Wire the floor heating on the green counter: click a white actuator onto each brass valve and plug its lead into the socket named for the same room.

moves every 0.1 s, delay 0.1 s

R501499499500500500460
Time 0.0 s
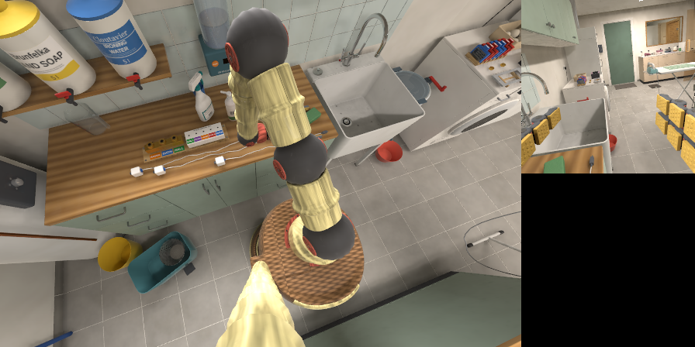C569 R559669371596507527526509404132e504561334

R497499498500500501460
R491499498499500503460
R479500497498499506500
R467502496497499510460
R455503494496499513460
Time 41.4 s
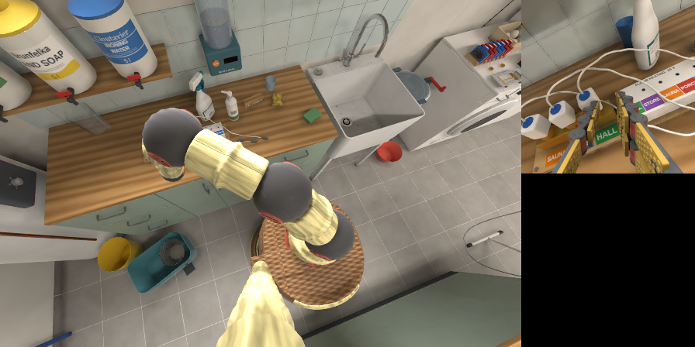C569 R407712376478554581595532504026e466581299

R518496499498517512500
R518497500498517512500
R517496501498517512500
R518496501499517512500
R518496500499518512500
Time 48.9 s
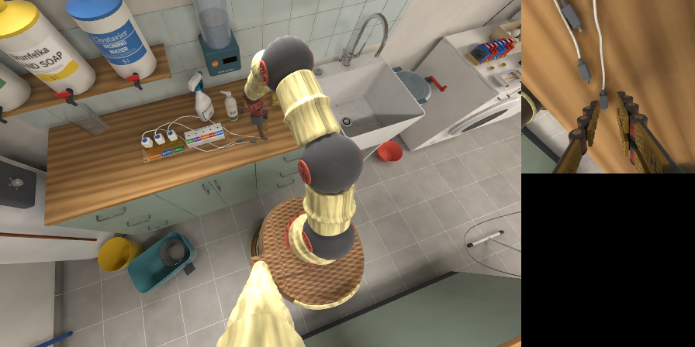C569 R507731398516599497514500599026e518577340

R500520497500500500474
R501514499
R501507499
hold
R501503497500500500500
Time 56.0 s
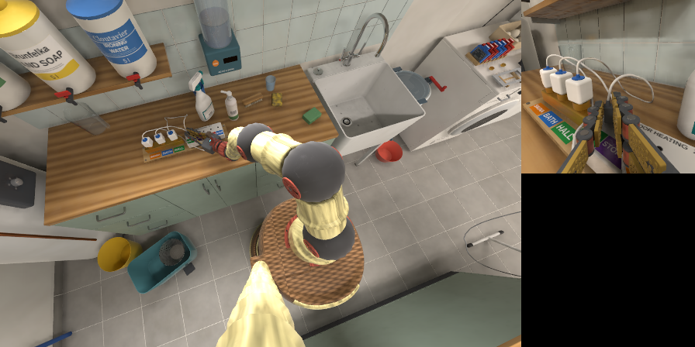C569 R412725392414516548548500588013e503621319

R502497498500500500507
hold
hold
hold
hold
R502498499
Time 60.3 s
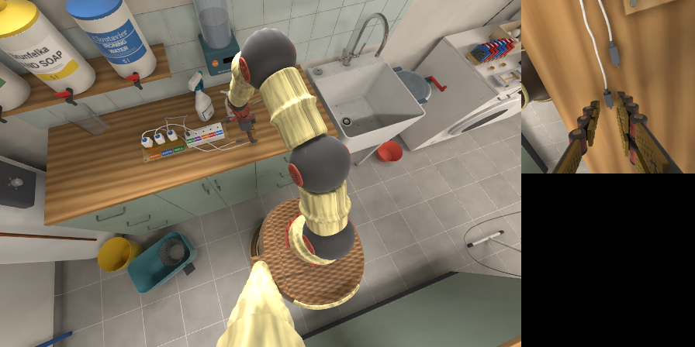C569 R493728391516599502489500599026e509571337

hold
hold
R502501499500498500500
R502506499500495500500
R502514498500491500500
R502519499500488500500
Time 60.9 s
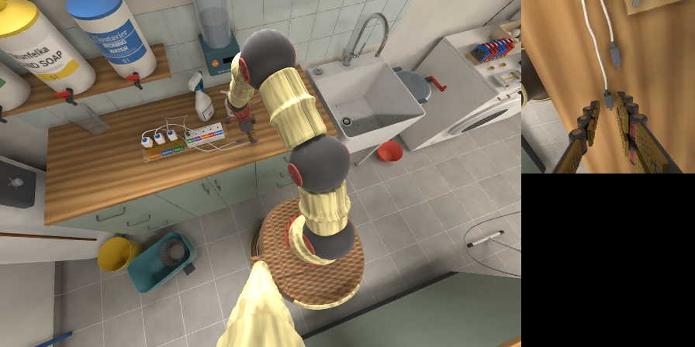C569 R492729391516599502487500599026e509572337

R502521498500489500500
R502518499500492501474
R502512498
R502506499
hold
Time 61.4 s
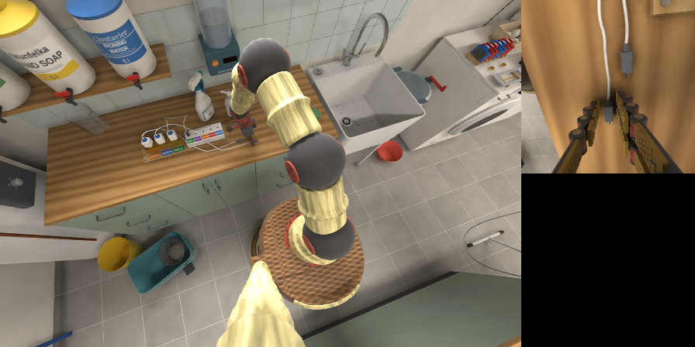C569 R493738390515599504472500596025e507578340

hold
hold
hold
hold
R502498498
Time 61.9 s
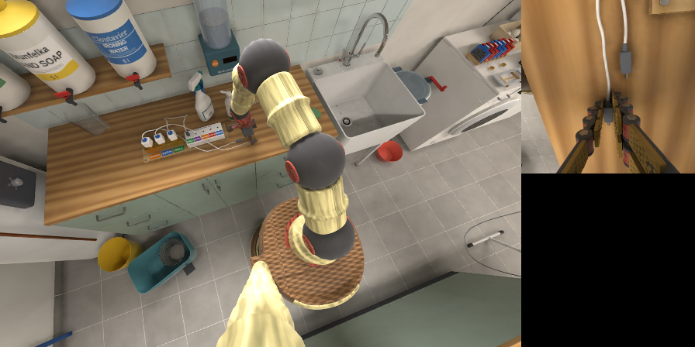C569 R493739391515599505472500596013e507578340

R501493498500501501500
R501484499500503504500
R501474501500505507500
R502466501499507511500
R501460502499509514500
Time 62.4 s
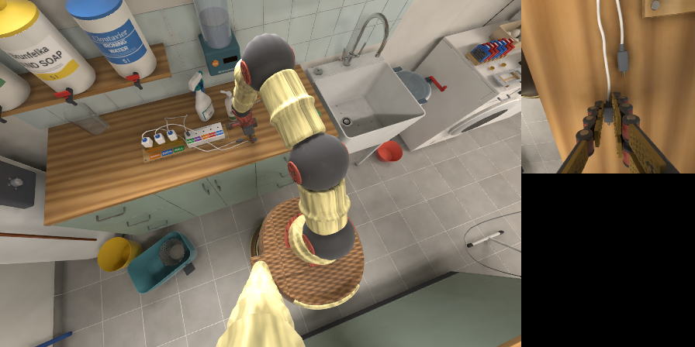C569 R493734390510599504475499597013e510574338

R500457502499511517500
R498457503499511518500
R496458503499510519500
R493459504500510519500
R490461503500509520500
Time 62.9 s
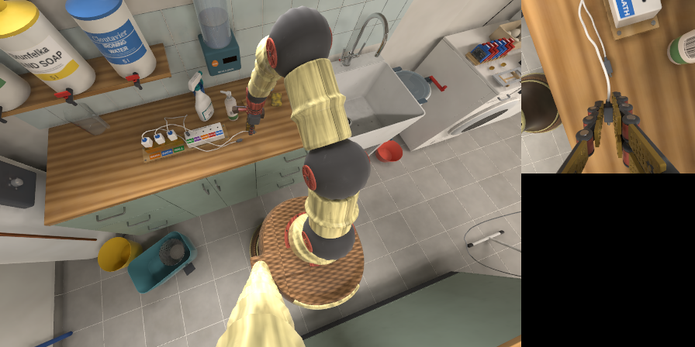C569 R491714392484599504493495600013e523559332

R488463503500509520500
R484467503501509520500
R481471504501509520500
R477477504502508520500
R475482505502508520500
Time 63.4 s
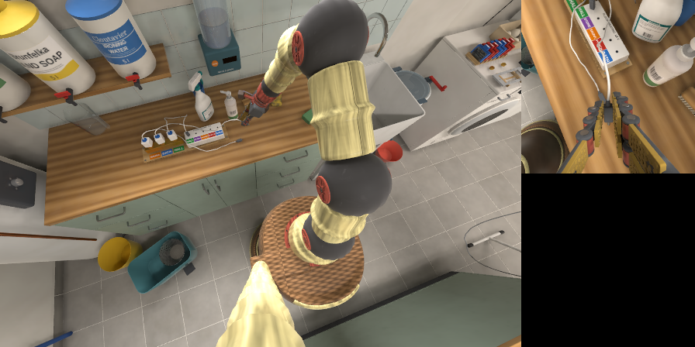C569 R484698394454588510511495599013e532553324

R473489505502509520500
R472495505503509520500
R472501505504510520500
R473506505504510520500
R474510506505511519500
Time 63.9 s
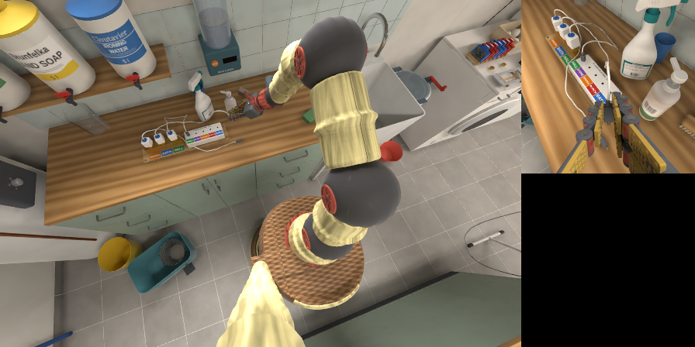C569 R470694397430568522527497596013e533559324

R475513506505511518500e488536516
R476517506506512518500
R478521506507512518500
R480524506508513517500
R481525505508513515500
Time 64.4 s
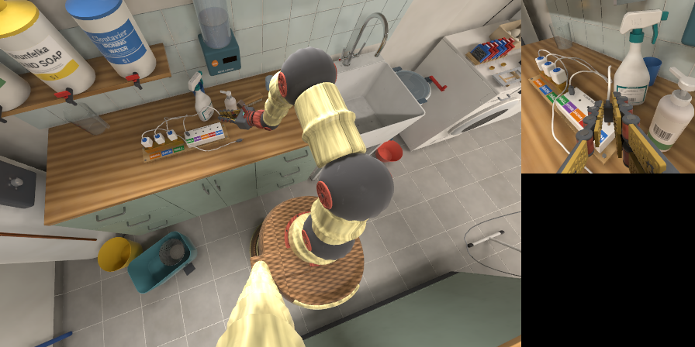C569 R458701401419542541546500589013e527577329

R484526504508513513500
R487525503508511511500
R491522502507509509500
R494517501505506506500
R497511499
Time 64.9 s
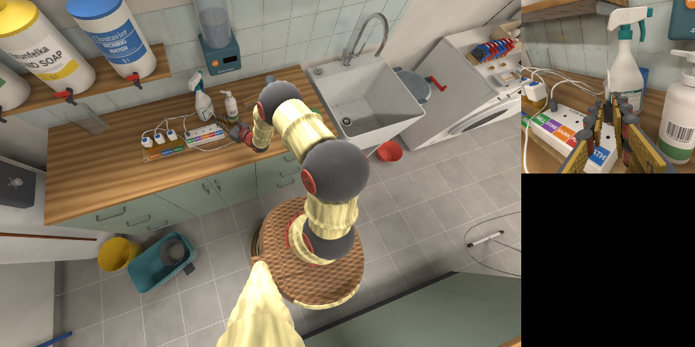C569 R450714404423519561562500579013e517600333

R499505499
hold
hold
hold
R500502499
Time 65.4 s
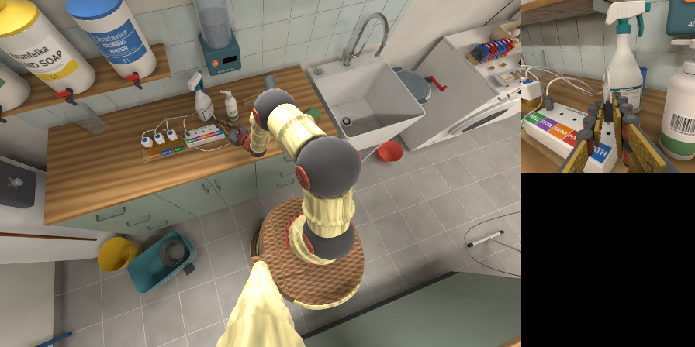C569 R449717404424516563564500577013e514605334

R500506499
R500510498501500501500
R500511499
R501512498
R501510499
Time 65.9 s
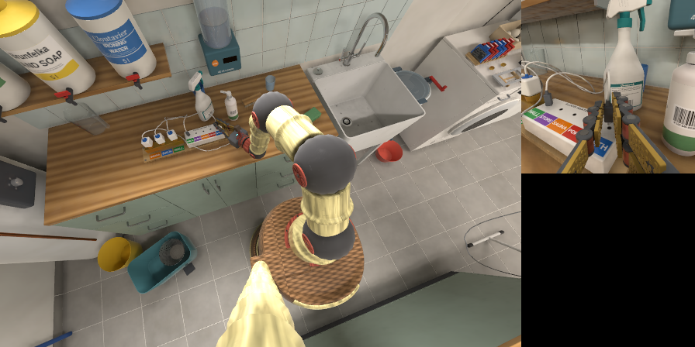C569 R449722404424515563564500577013e513609335

R502512499
R501516499
R501516499
R501515499
hold
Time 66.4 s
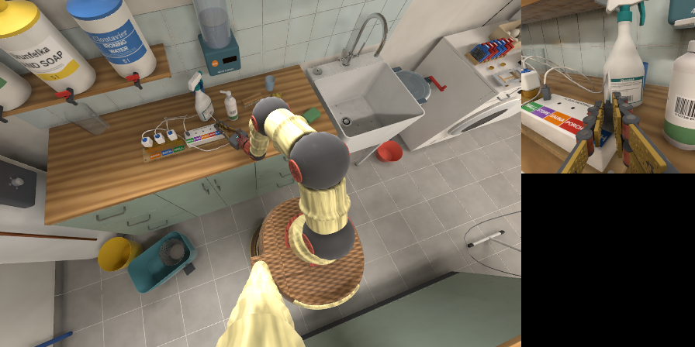C569 R448725406424512563564499577013e512615338

hold
R501510498
R501506498
R501501498
R501498498
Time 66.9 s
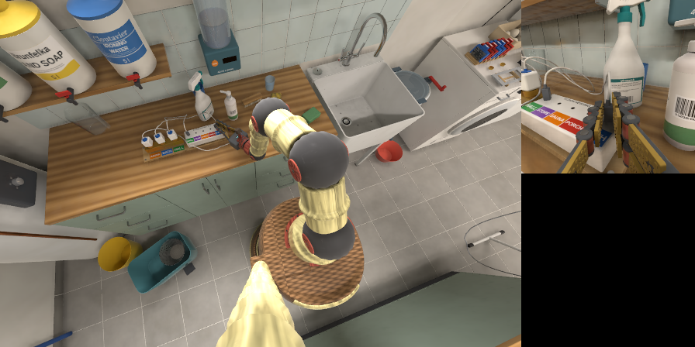C569 R448725406424512563564499577013e512616338

R501497498
hold
hold
R502497498500500500510
R502497498500500500507
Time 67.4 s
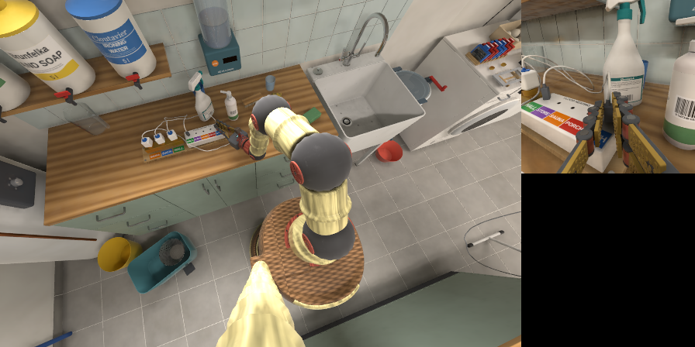C569 R449725404424515563564499577013e513613336

hold
hold
hold
hold
R502498499
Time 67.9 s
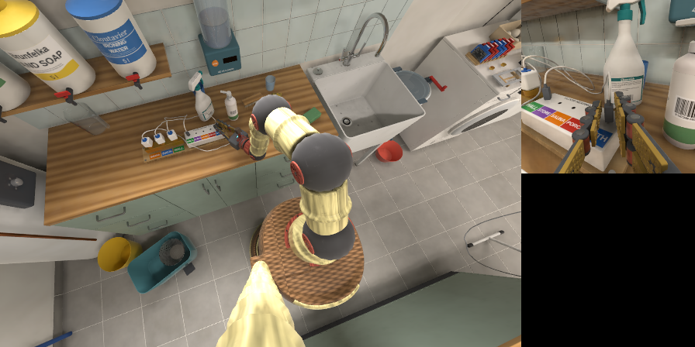C569 R449725404424515563564499577020e513612336

R504497497
R507495494499499499500
R510493492498498498500
R513491491496495496500
R515489489495492494500
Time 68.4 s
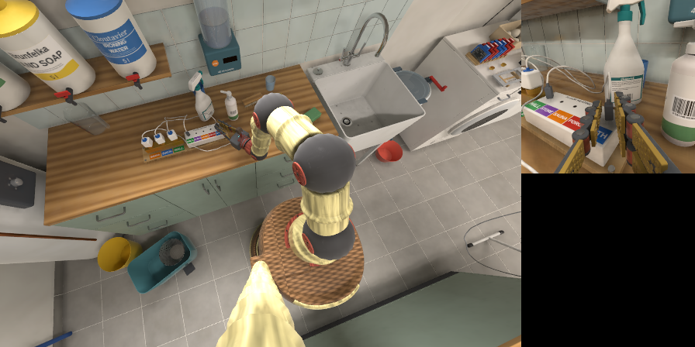C569 R451723402424517562563499578020e515610335

R516487491494490491506
R514488491492488489500
R513488493492487487500
R513488493492486485500
R513488493493486484500
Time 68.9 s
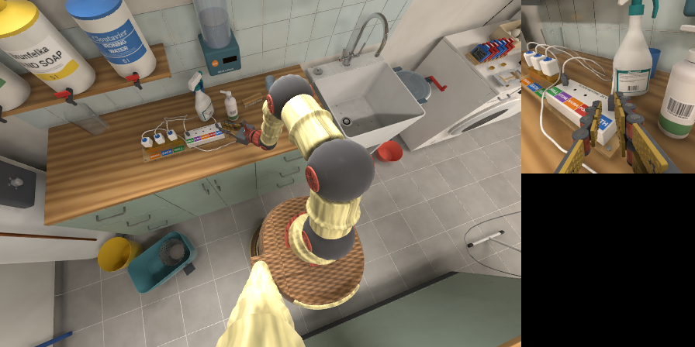C569 R457719398418535546549500587020e524594335

R513488493494486484500
R512490493495487483500
R512490493495488483500
R512491493496488482500
R513492493497488482500
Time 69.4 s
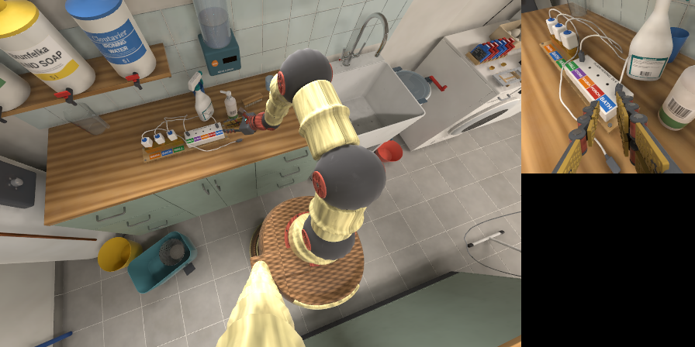C569 R463714395424561523528499596026e528577334

R513494494498489481500
R513496494498490481500
R512499494498490481500
R511501495499490481500
R510505496499490480500
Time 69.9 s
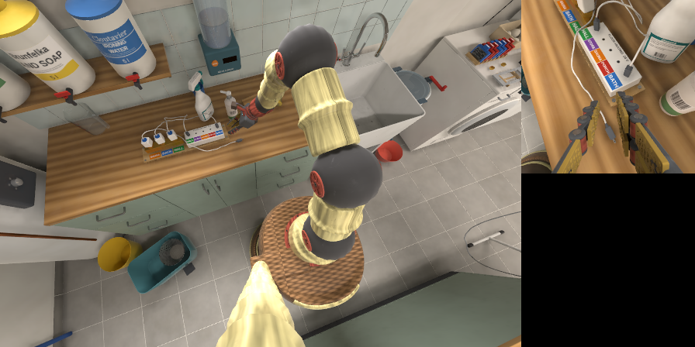C569 R469712392444582508510497599026e525566332

R508507497500490480500
R507510498500490480500
R505511499501490481500
R503513499502490481500
R501514500503490481500
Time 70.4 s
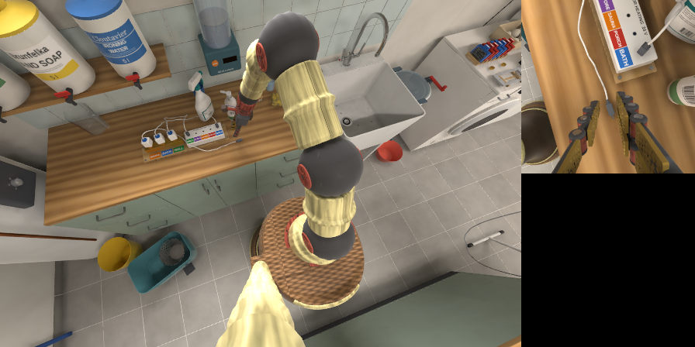C569 R473717390473596501491497600026e516563334

R500514500503490481500
R500514500503490481500
R500513500502491483500
R499510501502492486500
R499508500502494489500
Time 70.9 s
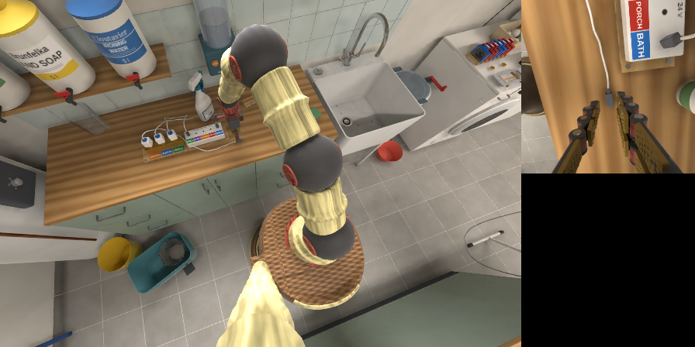C569 R473724391504600502474499596026e504569335

R500505499502495493500
R501502499501497496500
hold
hold
hold
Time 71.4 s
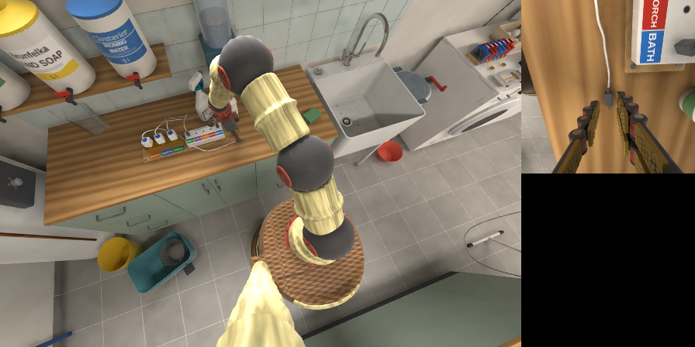C569 R473727391515599505467500594026e498573335

R500506499
R500514499
R500523499
R499525501501500500474
R500520499
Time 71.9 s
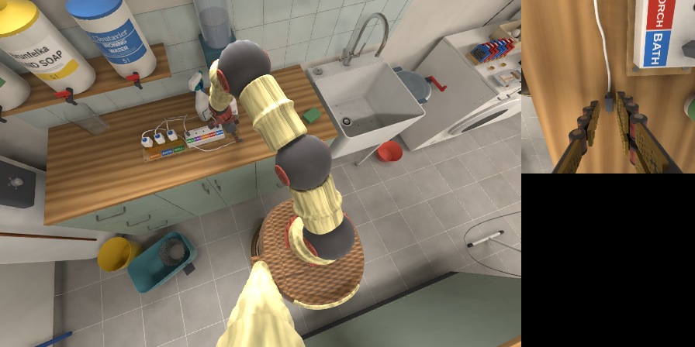C569 R472733391515599505467501594026e497578337

R501511499
hold
R502501498
hold
hold
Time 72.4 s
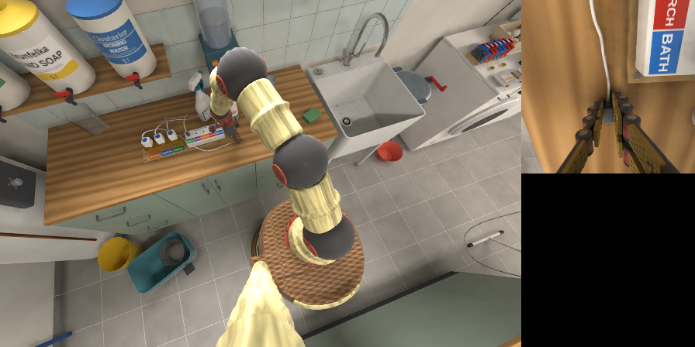C569 R472739391515599506467499594014e495582339

hold
hold
R502496498499500501500
R501490498499501502500
R501478500500503506500
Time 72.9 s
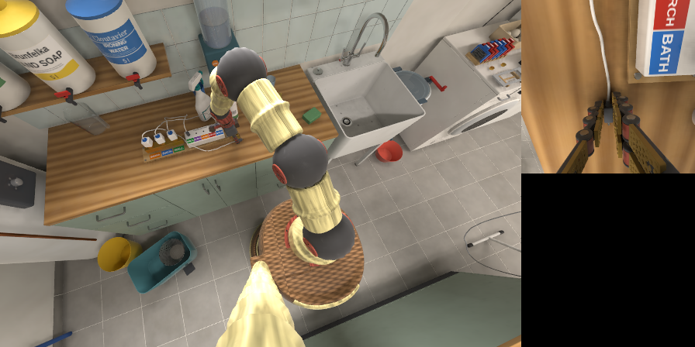C569 R472738391515599505467500594013e495582339

R501467501500505510500
R502459501500508515500
R501456501500509518500
R500456502500509519500
R498458501500509519500
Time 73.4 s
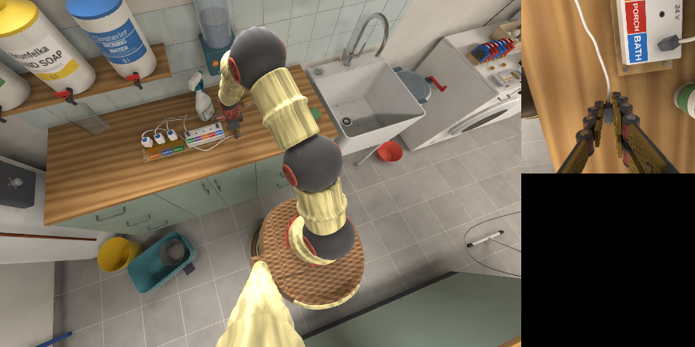C569 R472724392496600505477494597013e506568335

R495459501500509519500
R492459501500509520500
R489461500500508520500
R486464499500508520500
R481469499501508520500
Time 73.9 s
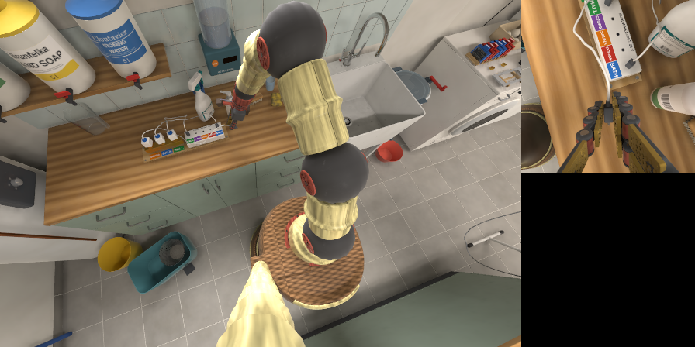C569 R468704393466594509495489599013e519555327

R478474500501509520500
R474481500502509520500
R472488500502508521500
R471495500502508521500
R472501501502509520500
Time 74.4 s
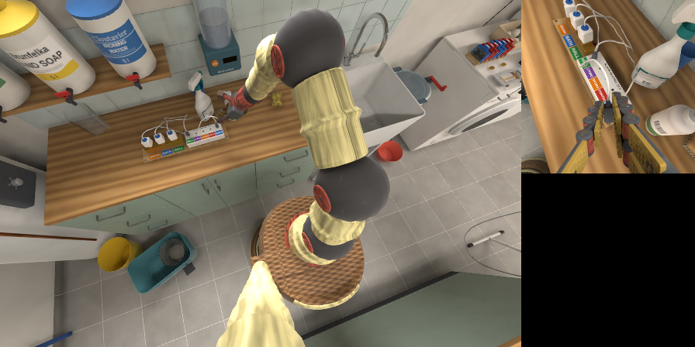C569 R457693393439577518514488598013e523556321

R472506501503509520500
R473511502504509520500
R475516502504510520500
R477519503504511519500
R478522503504511519500
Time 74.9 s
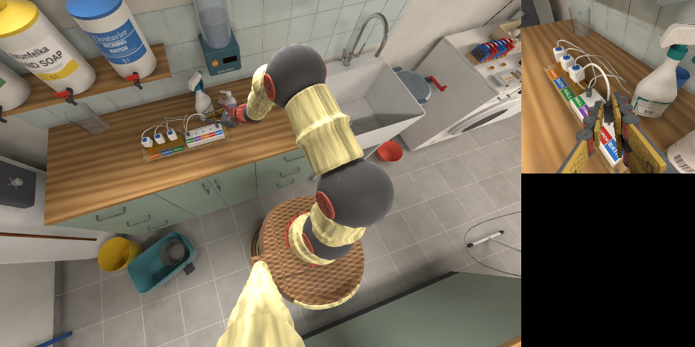C569 R443697395421553531532492594013e520570323

R480524504504511519500
R482526504505511518500
R485527504505511517500
R489525502505509514500
R493522501503506510500
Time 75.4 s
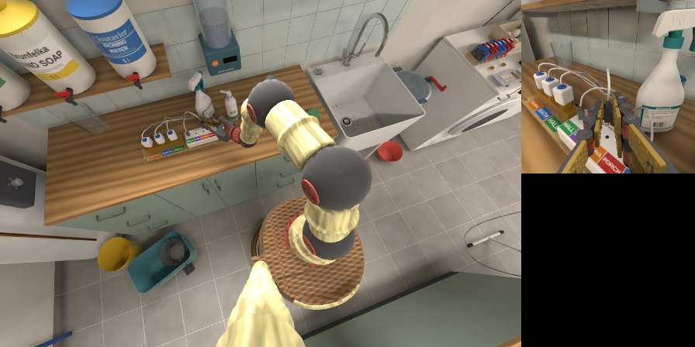C569 R433710397417525549551498586013e510595328

R497514500502503506500
R499508498
R501502498
hold
hold
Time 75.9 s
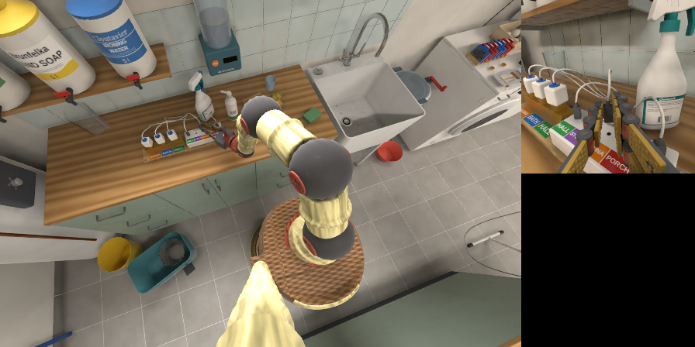C569 R431717398418516555556500583013e506607330

hold
hold
hold
R501502499
R500505499
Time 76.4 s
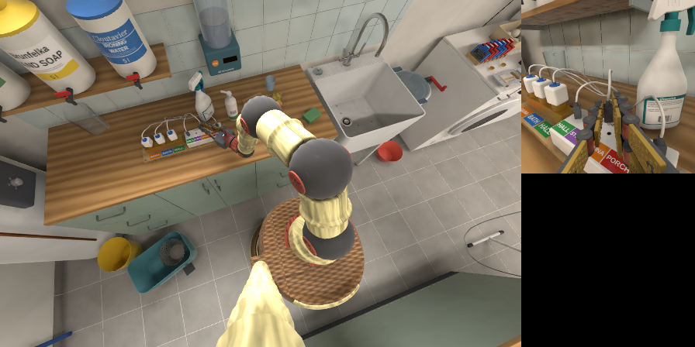C569 R431717398418516555555500583013e506607330

R500509499501500499500
R500510499
R501512499
R501512499
R502512499
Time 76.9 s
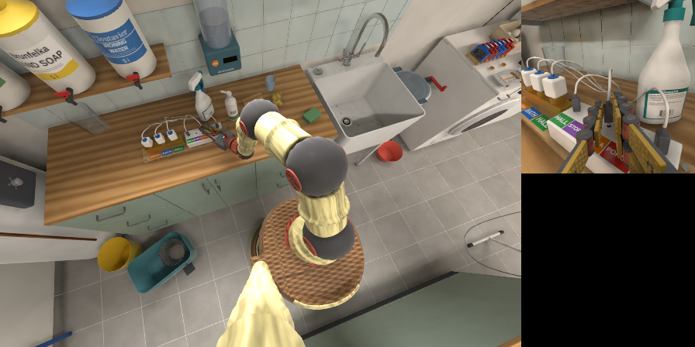C569 R430723398418516555555499583013e505612331

R501514499
R501515499
R501514499
R501515499
R501514499
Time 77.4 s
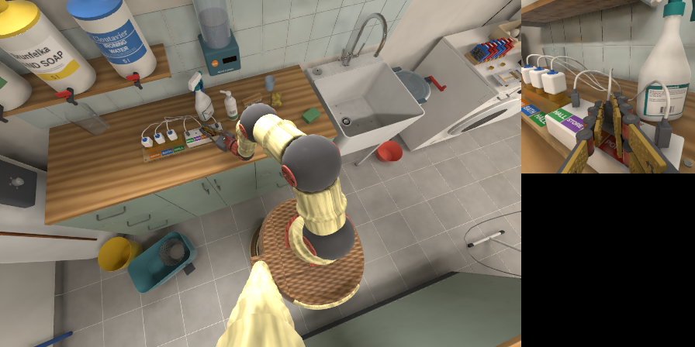C569 R429725400417513555555498583013e503617334

R501510499
R501506499
R501501499
R501497499
hold
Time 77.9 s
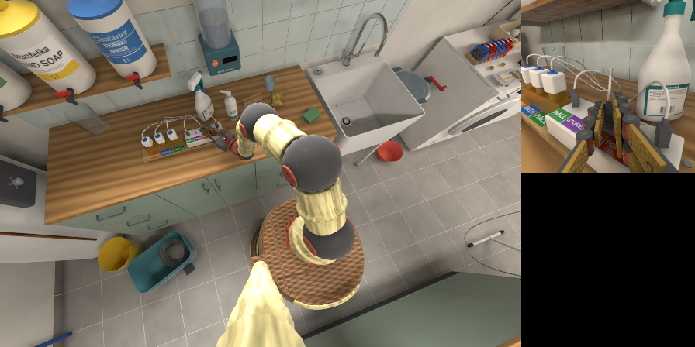C569 R429725399418514555555499583013e504616333

R502497498
hold
hold
R502497498500500500510
R502497498500500500507
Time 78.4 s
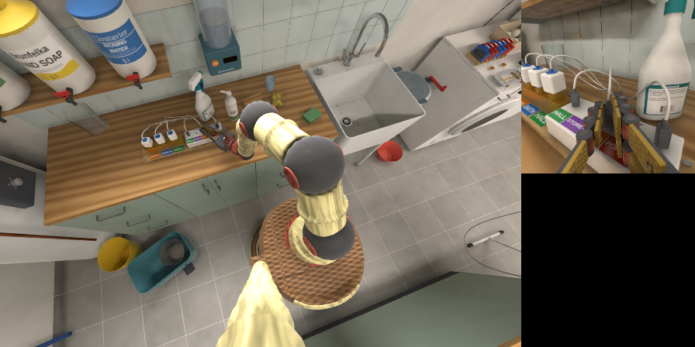C569 R430725398418516555555499583013e505613331

hold
hold
hold
hold
hold
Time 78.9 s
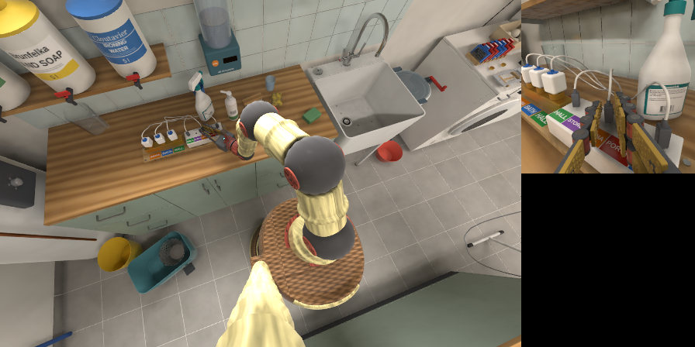C569 R431724398418516555555499583020e505613331

hold
R502498499
R505496497
R510493493499500499500
R516488489498499497500
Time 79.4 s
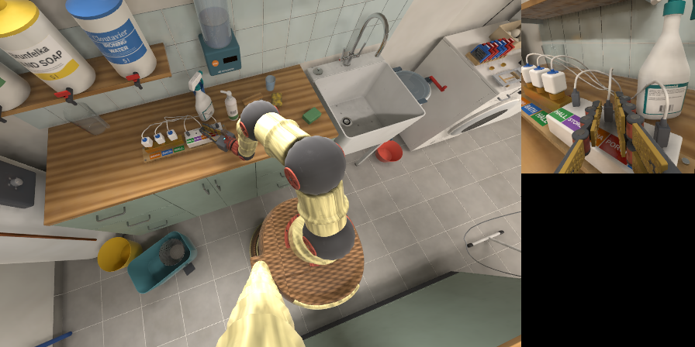C569 R432724397418516555555499583020e505613331

R523482485496498494540
R529476482495497491540
R533469479493497488540
R536464477491496485540
R536460477490495484540
